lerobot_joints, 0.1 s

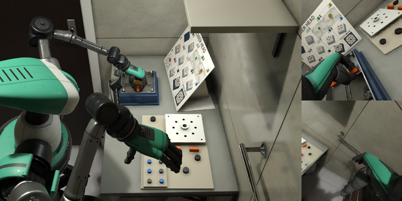R joints 137 52 -64 87 -91 116 -145, 439 -272 485, 0 0 -100, 100 0 0, 96, tips 15 -12 123, 21 106 124, 4 106 125, -13 107 122, -28 104 102. L joints 55 123 -64 126 92 -29 14, 383 469 66, 2 0 -100, -100 -3 -2, 8, tips 15 -35 124, 23 -57 125, 6 -58 125, -10 -42 56, -22 -42 51. Torso joints 206. Base. Camera 427 -762 1154, 1 72 -69, 100 -1 1
{"right_j1.pos": 136.8, "right_j2.pos": 51.8, "right_j3.pos": -64.4, "right_j4.pos": 87.3, "right_j5.pos": -91.1, "right_j6.pos": 115.6, "right_j7.pos": -144.7, "right_grip.pos": 100, "right_thumb_x.pos": 14.9, "right_thumb_y.pos": -12.0, "right_thumb_z.pos": 123.1, "right_index_x.pos": 21.1, "right_index_y.pos": 105.6, "right_index_z.pos": 124.2, "right_middle_x.pos": 3.9, "right_middle_y.pos": 106.3, "right_middle_z.pos": 125.3, "right_ring_x.pos": -12.5, "right_ring_y.pos": 106.7, "right_ring_z.pos": 121.6, "right_little_x.pos": -28.2, "right_little_y.pos": 104.4, "right_little_z.pos": 102.2, "left_j1.pos": 55.4, "left_j2.pos": 123.1, "left_j3.pos": -64.4, "left_j4.pos": 125.6, "left_j5.pos": 91.6, "left_j6.pos": -28.9, "left_j7.pos": 14.4, "left_grip.pos": 8, "left_thumb_x.pos": 14.7, "left_thumb_y.pos": -34.7, "left_thumb_z.pos": 124.0, "left_index_x.pos": 23.5, "left_index_y.pos": -57.2, "left_index_z.pos": 125.4, "left_middle_x.pos": 6.1, "left_middle_y.pos": -57.5, "left_middle_z.pos": 125.3, "left_ring_x.pos": -9.8, "left_ring_y.pos": -42.0, "left_ring_z.pos": 56.3, "left_little_x.pos": -22.1, "left_little_y.pos": -42.0, "left_little_z.pos": 51.2, "t1.pos": 205.8, "forward.pos": 0.0, "left.pos": 0.0, "turn_left.pos": 0.0}

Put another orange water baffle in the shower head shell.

{"right_j1.pos": 136.8, "right_j2.pos": 51.8, "right_j3.pos": -64.4, "right_j4.pos": 87.3, "right_j5.pos": -91.1, "right_j6.pos": 115.6, "right_j7.pos": -144.7, "right_grip.pos": 100, "right_thumb_x.pos": 14.9, "right_thumb_y.pos": -12.0, "right_thumb_z.pos": 123.1, "right_index_x.pos": 21.1, "right_index_y.pos": 105.6, "right_index_z.pos": 124.3, "right_middle_x.pos": 3.9, "right_middle_y.pos": 106.3, "right_middle_z.pos": 125.3, "right_ring_x.pos": -12.6, "right_ring_y.pos": 106.7, "right_ring_z.pos": 121.6, "right_little_x.pos": -28.2, "right_little_y.pos": 104.3, "right_little_z.pos": 102.2, "left_j1.pos": 55.4, "left_j2.pos": 123.1, "left_j3.pos": -64.2, "left_j4.pos": 125.6, "left_j5.pos": 91.8, "left_j6.pos": -29.0, "left_j7.pos": 14.4, "left_grip.pos": 8, "left_thumb_x.pos": 14.7, "left_thumb_y.pos": -33.7, "left_thumb_z.pos": 124.0, "left_index_x.pos": 23.5, "left_index_y.pos": -58.2, "left_index_z.pos": 125.4, "left_middle_x.pos": 6.1, "left_middle_y.pos": -58.5, "left_middle_z.pos": 125.3, "left_ring_x.pos": -9.9, "left_ring_y.pos": -41.5, "left_ring_z.pos": 56.9, "left_little_x.pos": -21.6, "left_little_y.pos": -41.6, "left_little_z.pos": 51.7, "t1.pos": 205.8, "forward.pos": -0.1, "left.pos": 0.0, "turn_left.pos": 0.0}
